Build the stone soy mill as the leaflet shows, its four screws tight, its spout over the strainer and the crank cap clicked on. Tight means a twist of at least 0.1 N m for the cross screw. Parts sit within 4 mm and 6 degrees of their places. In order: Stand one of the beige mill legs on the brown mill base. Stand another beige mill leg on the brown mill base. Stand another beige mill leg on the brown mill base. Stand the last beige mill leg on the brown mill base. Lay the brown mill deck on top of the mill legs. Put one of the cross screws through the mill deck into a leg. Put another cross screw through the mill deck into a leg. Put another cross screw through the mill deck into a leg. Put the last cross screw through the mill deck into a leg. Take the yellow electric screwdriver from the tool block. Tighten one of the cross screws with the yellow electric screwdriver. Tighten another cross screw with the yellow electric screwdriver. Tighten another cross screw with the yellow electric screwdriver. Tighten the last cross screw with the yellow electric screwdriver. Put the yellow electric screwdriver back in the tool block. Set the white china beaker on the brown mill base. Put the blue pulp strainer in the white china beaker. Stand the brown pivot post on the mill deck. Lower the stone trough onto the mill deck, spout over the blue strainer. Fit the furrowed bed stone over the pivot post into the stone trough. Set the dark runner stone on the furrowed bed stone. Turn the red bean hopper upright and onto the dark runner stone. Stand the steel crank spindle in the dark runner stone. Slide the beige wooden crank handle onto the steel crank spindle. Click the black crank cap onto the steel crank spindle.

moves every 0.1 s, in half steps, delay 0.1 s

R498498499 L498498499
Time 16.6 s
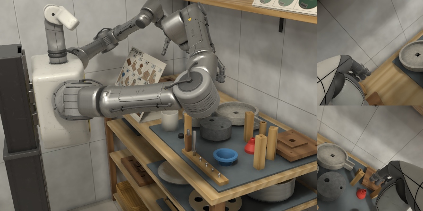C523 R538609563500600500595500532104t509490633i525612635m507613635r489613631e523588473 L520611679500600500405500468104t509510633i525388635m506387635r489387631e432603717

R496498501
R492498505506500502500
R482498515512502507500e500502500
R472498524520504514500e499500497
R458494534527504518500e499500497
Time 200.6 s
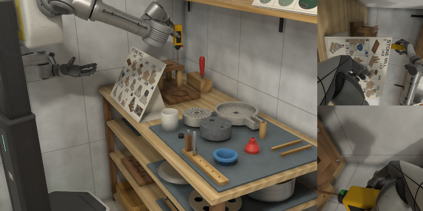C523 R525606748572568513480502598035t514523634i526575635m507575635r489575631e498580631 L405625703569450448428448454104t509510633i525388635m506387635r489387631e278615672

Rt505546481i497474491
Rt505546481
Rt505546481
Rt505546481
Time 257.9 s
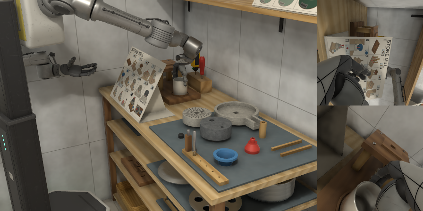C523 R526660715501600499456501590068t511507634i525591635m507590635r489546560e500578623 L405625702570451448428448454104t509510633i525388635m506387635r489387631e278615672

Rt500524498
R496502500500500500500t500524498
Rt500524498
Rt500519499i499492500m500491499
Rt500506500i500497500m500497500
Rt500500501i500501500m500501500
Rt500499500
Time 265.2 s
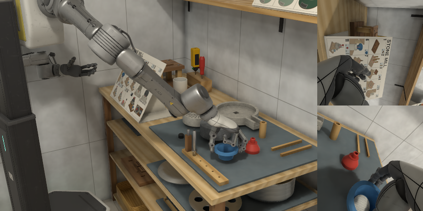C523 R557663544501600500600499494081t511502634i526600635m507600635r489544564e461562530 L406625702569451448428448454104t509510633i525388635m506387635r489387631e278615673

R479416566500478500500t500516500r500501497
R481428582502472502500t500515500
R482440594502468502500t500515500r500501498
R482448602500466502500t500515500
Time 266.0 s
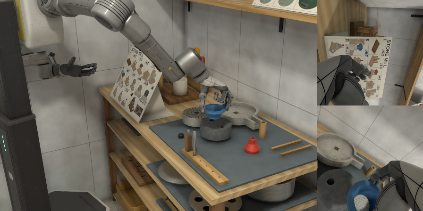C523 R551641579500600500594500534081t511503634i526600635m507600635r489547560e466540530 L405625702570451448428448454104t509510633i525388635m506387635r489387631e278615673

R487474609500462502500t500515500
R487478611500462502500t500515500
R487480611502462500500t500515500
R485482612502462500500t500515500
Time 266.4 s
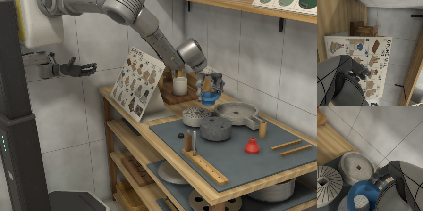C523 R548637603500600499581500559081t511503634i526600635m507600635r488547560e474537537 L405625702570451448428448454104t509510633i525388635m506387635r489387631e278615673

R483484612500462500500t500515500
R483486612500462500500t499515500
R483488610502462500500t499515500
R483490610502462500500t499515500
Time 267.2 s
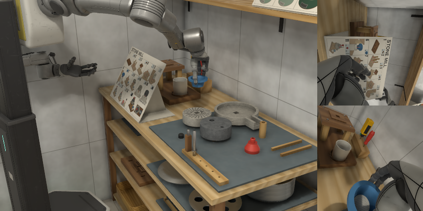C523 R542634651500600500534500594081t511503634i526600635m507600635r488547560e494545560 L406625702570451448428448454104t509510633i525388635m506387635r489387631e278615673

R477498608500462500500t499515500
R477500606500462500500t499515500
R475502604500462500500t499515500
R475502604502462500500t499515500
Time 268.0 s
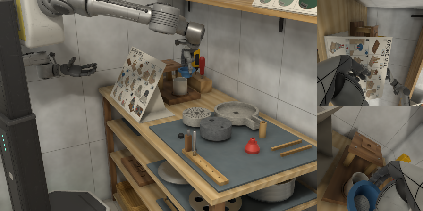C523 R533636693500600500482500598081t511503634i526600635m507600635r488547560e505558590 L406625702570451448428448454104t509510633i525388635m506387635r489387631e278615672

R470520595500464498500t499515500
R471524585500468498500t499515500i500492501
R477530558500478500500t499515500
R485530531502488500500t499515500
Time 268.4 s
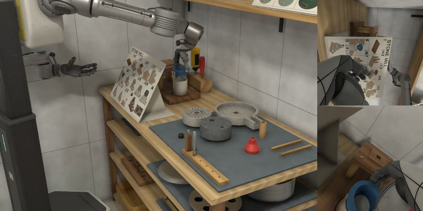C523 R527642712500600500458500591081t511503634i526600635m507600635r488547560e506565612 L406625703570451448428448454104t509510633i525388635m506387635r489387631e278615672

R493518511t499515500i499492501
R496506500t499515500
Rt499515500
Rt499515500
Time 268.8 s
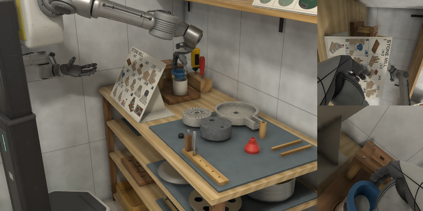C523 R526645714500600501456499590081t511503634i526600636m507600635r488547560e504569618 L405625702570451448428448454104t509510633i525388635m506387635r489387631e278615672

Rt499515500
Rt499515500
Rt499515500
Rt499515500
R500498498t499515500
Rt499515500
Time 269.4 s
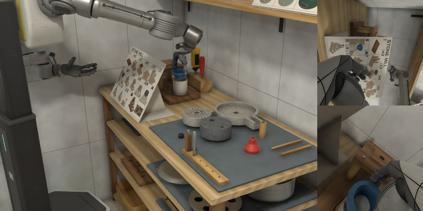C523 R526645714500600501456499590081t511503634i526600636m507600635r488547560e504569618 L405625702570451448428448454104t509510633i525388635m506387635r489387631e278615672

Rt499515500
Rt499515500
R498498498t499515500
R498502496498500500500t499515500
R500506496498500502500t499515500
R500508498498500502500t499515500
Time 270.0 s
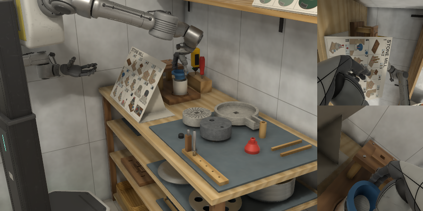C523 R527646714500600500456500590081t511503634i526600636m507600635r488547560e504569618 L405625702570451448428448454104t509510633i525388635m506387635r489387631e278615672

R498510498t499515500
R496510500t499515500
R496508500t499515500
R498506500t499515500
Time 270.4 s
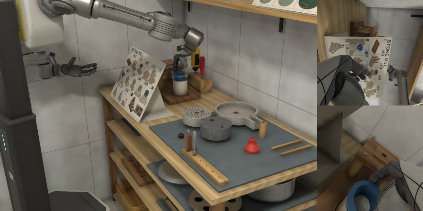C523 R527649714499600499456500590081t511503634i526600636m507600635r488547560e504570619 L405625702570451448428448454104t509510633i525388635m506387635r489387631e278615672

R498508500t499515500
R498508500t499515500
R498508498t499515500
R498508498t499515500
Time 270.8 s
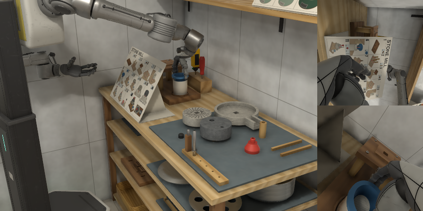C523 R527651714499600499456500590081t511503634i526600636m507600635r488547560e503572620 L405625702570451448428448454104t509510633i525388635m506387635r489387631e278615672

R498508500t499515500
R496508500t499515500
R496508500t499515500
R496508498t499515500
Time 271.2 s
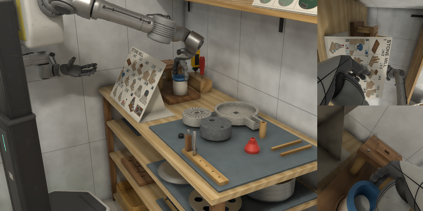C523 R527653714499600499456500590081t511503634i526600636m507600635r488547560e503573621 L405625702570451448428448454104t509510633i525388635m506387635r489387631e278615672

R498508498t499515500
R498508498t499515500
R498506500t498515500
Rt499515500
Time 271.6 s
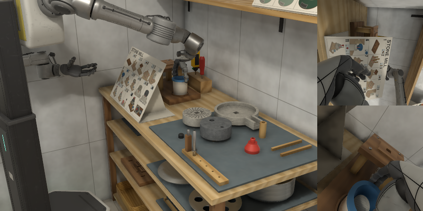C523 R527655714499600500456500590081t511503634i526600636m507600635r488547560e502574621 L405625702570451448428448454104t509510633i525388635m506387635r489387631e278615672

Rt499515500
R498498500t499515500
Rt499515500
Rt499515500
Rt499515500
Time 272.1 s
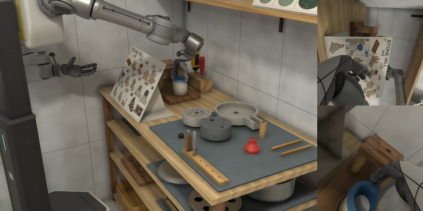C523 R527655714499600499456500590081t511502634i526600636m507600635r488547560e502574621 L406625703570451448428448454104t509510633i525388635m506387635r489387631e278615672

Rt499515500
Rt499515500
Rt499508500i499496500m500496500
R498496498t500501500i500499500m500499500
Rt500499500i500501500m500501500
hold
Rt500499500i500501500m500501500
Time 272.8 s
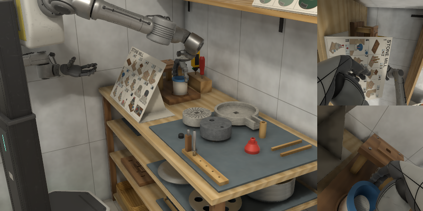C523 R527655714499600499456500590084t510501633i526601635m507600635r488547560e502574621 L405625703570451448428448454104t509510633i525388635m506387635r489387631e278615672

Ri500501500m500501500
Rt499496500i500504500m500505500
Rt499493500i500505501m500508500r500498505
R498486498t501506500i500496500m500496500r501497511
R498464496t502512501i500490500m500489500
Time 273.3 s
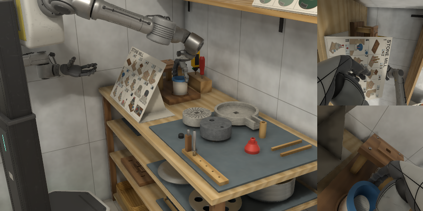C523 R527655714499600499456500590093t510496633i526606636m507606635r489546561e502574621 L405625702570451448428448454104t509510633i525388635m506387635r489387631e278615672

R502448482500506496500t502512500i500492499
R510446453501516490500t501509500i500506499m500491500
R516450424503526486500t501508500m500501500
R516458404505530486500t502510500
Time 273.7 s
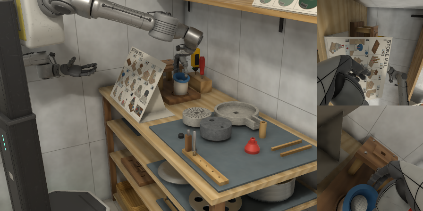C523 R529645707504600499463502593072t512509634i526602635m507594635r489544571e505566606 L405625703569450448428448454104t509510633i525388635m506387635r489387631e278615672

R513464397507532485500t502510500
R511472393505532486500t502509500
R507476393505532488500t500499500i500496501m500497500
R505480393505532488500t500503500i499493501m499493500r500500498
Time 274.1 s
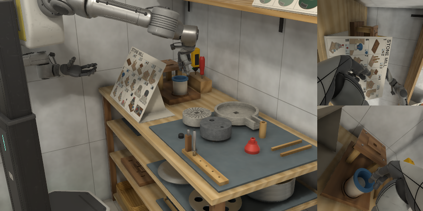C523 R532638688514599501483502598066t514520634i526606635m507598635r489544571e503560586 L405625702569451448428448454104t509510633i525388635m506387635r489387631e278615672

R503482393507530487500t500499500i500496500m500498500r500499500
R503486391507530487500t500501500i500496500m500497500
R503488389505532490500t500501500i500495500m500495500r500500501
R501490390505532492500i500491500m500491500
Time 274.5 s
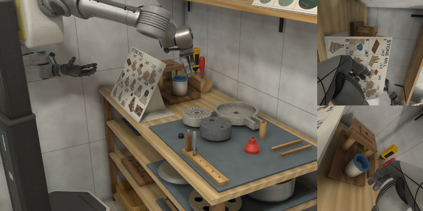C523 R534634666523597501505497600060t514520634i526600636m507594635r490543571e494556563 L405625702569451448428448454104t509510633i525388635m506387635r489387631e278615673

R499492392505530492500t500502500i500489500m500489500
R497494390503530492500t500502500i500490500m500489500
R497496390503530492500i500490500m500495500
R497496390503532494500t500502500i500490500m500496500
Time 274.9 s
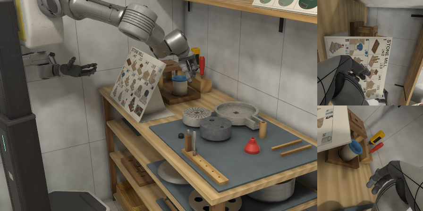C523 R534632643528596499527493596047t514522634i526588636m507582635r489543571e482553545 L405625702569451448428448454104t509510633i525388635m506387635r489387631e278615673

R495498388503532494500t500502500i500499500
R493500388503532494500t501509498i500498499m500494498r500500498
R493502388504532496500t500501500i500497500m500499500r499500500
R491504388502532498500t500502500i500495500m500499500r499500500
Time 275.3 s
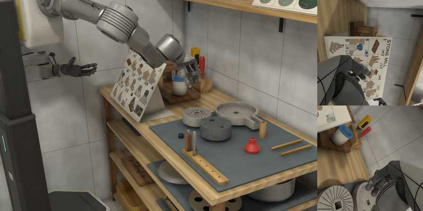C523 R533632618532595496549488586035t515527633i526581635m507576634r489543570e463551528 L405625702569451448428448454104t509510633i525388635m506387635r489387631e278615673

R491506386500532498500t499496501i500500501m500502501r500500501
R489506387500534498500i500499500
R489510387500534500500
R487514389498536502500
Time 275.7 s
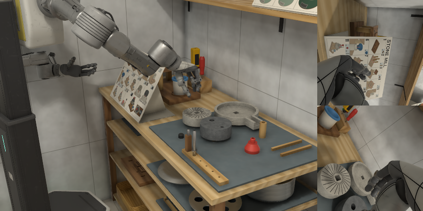C523 R531633598531595491565486575037t514525634i526579636m507577635r489543571e450552521 L405625702569451448428448454104t509510633i525388635m506387635r489387631e278615673

R485518391496536504500
R483524393495536506500
R484534401493534509500e465502489
R485546417493530511500e477508494
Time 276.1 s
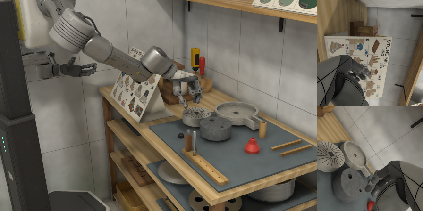C523 R528637573523596483583490554037t514524634i526578636m507577635r489543571e435553516 L405625702569451448428448454104t509510633i525388635m506387635r489387631e278615673

R487554439493524509500e490522501
R491550467494514504500e494532504
R495538488496506502500e499532506
R498518498
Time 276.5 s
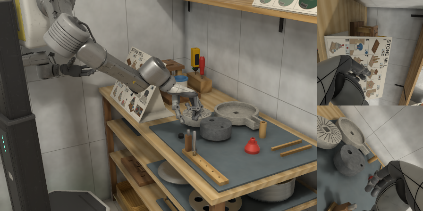C523 R525647562515596477590496543037t514524634i526578636m507577635r489543571e433557516 L405625702570451448428448454104t509510633i525388635m506387635r489387631e278615673

hold
hold
R498518502500496500500
R498540502500494500500
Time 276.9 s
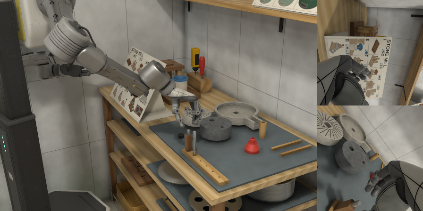C523 R525649561515596476591496542037t514524634i526578636m507577635r489543571e433560517 L405625702569451448428448454104t509510633i525388635m506387635r489387631e278615673

R500548502
R498548502500498500500t500502500i500498500m500498500
R498544502t501505500i500494500m500495500
R498538500
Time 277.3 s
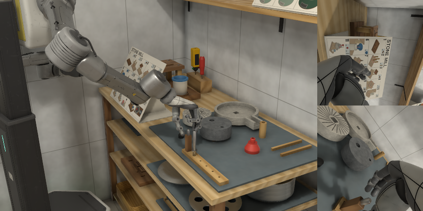C523 R525659561515596477589497545036t514524634i526577636m507577635r489543571e433567518 L405625702570451448428448454104t509510633i525388635m506387635r489387631e278615673

R498522500t501504500i500494500m500495500
R498508502t501504500i500494500m500495500
Rt501504500i500494500m500495500
Ri500494500m500495500
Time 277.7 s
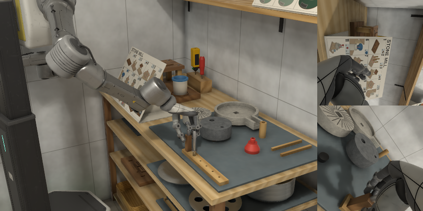C523 R525664561515596477589497545024t515530634i526570636m507570635r489543571e432573520 L405625702570451448428448454104t509510633i525388635m506387635r489387631e278615673

Rt501504500i500494500m500495500
Rt500499500i500499500m500495500
Rt500501499i500498499m500499499
Rt501510497i499494498m500497498r500500499
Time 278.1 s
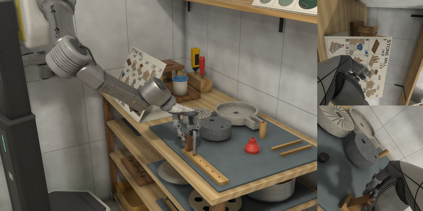C523 R525664562515596477589497545017t515532635i526565636m507565636r489543571e432573520 L405625702569451448428448454104t509510633i525388635m506387635r489387631e278615673

Rt502519495i498491497m499494497r500500497
Rt502523493i498489496m499491496
Rt502521493r500500497
Rt502521493i498488496m500490496r500500497
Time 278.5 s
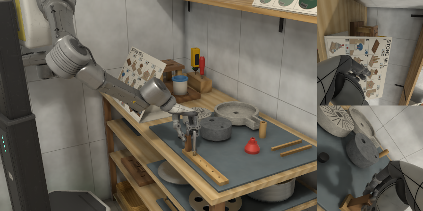C523 R525664561515596477589497545015t516534634i526564636m506565635r489543568e432573520 L405625702569451448428448454104t509510633i525388635m506387635r489387631e278615673

Rt502521493r500500497
R500498502t502520493r500500497
Rt502521493m499491496r500501497
Rt502521493r500501497
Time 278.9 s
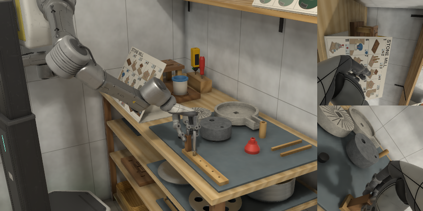C523 R525664562515596477589497545014t516534634i526564636m507565635r489544565e432573520 L405625702569451448428448454104t509510633i525388635m506387635r489387631e278615673

Rt502520493r500501497
Rt501520493
R500484504t501520493r500501498
R500462506t501520494
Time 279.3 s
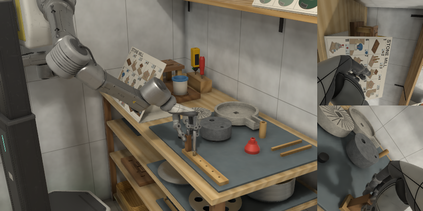C523 R525664562515596477589497545014t516534634i526564636m506565635r489545562e432573520 L405625702569451448428448454104t509510633i525388635m506387635r489387631e278615673

R508446519t501520494r500502499
R520438543500498500500t500514496i498491497m500494497
R530436568500496500500t500514496e561456507
R535438583500494500500t500514496e572462516
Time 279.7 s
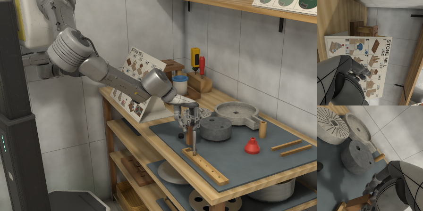C523 R528653568516596477589496546015t516534634i526564636m506565635r489547560e439564519 L405625702569451448428448454104t509510633i525388635m506387635r489387631e278615673

R534444592500492500500t500515495m500493497e574466522
R532446596500492500500t501518494i498490496m500492497e575478530
R528448598500490500500t501519494i498489496e571482532
R524450600500488500500t501521493i498488496m500491496
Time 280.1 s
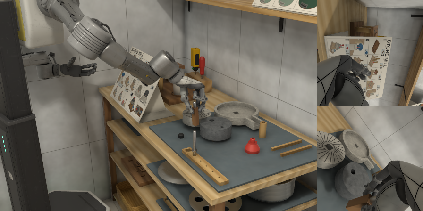C523 R535643584517596478587496549015t516534634i526564636m507565635r489547560e450559523 L405625702570451448428448454104t509510633i525388635m506387635r489387631e278615673

R520454601500488500500t501521493
R516454601500486500500t501521493
R513456603500484500500t501521493
R509458606502484500500t501521493
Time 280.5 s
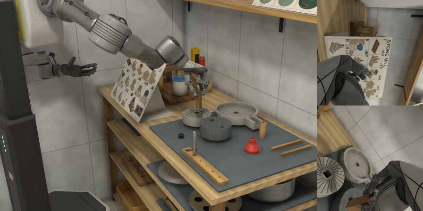C523 R539634605519596479582497557014t516534634i526564636m507565635r489547560e464558531 L405625702570451448428448454104t509510633i525388635m506387635r489387631e278615673

R505460606502482502500t501521493
R499462604500480502500t501521493
R495462607500478500500t501521493
R491466607502478500500t501521493
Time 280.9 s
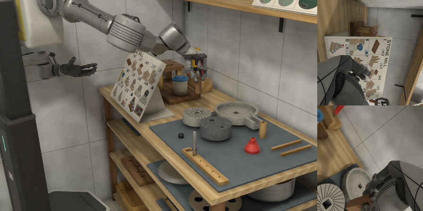C523 R541626627521596481574497567014t516534634i526564636m507565635r489547560e476561541 L406625702570451448428448454104t509510633i525388635m506387635r489387631e278615673

R485468608502476500500t501521493
R481470606502474500500t501521493
R477472606502472500500t501521493
R475474606502472500500t500521493
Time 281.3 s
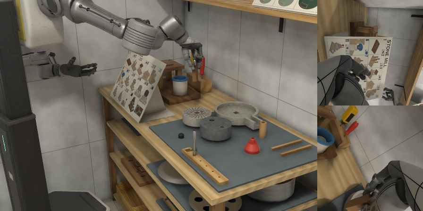C523 R539620650524596485562497579014t516534634i526564636m507565635r489547560e485567553 L406625702570451448428448454104t509510633i525388635m506387635r489387631e278615673

R471478605502472500500t500521493
R467480605502470500500t500521493
R465482605500468500500t500521493
R463484605500468500500t500521493
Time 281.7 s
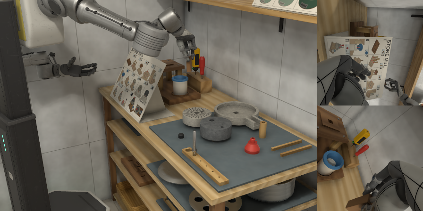C523 R534616672526596491544497590014t516534634i526564636m507565635r489547560e493571568 L406625702570451448428448454104t509510633i525388635m506387635r489387631e278615673

R462488603502468500500t500521493
R460490604502468500500t500521493
R458492602502468500500t500521493
R458496602502466500500t500521493
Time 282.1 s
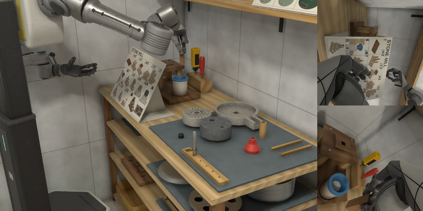C523 R526613698528596497519497598014t516534634i526564636m507565635r489547560e499575590 L406625702570451448428448454104t509510633i525388635m506387635r489387631e278615672

R458498602502466500500t500521493
R458500602502466502500t500521493
R458504602500466500500t500521493
R460506602500466500500t500521493
